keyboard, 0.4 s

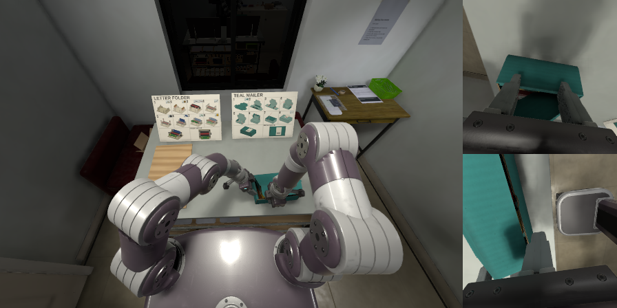R 186 741 292, 1 100 8, 10 8 -99, 0. L 109 793 388, 48 88 5, -10 0 99, 60. Base. Camera 865, 0 80 61, 100 0 0

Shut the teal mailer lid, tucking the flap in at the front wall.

R> d1 r14 w17 k5
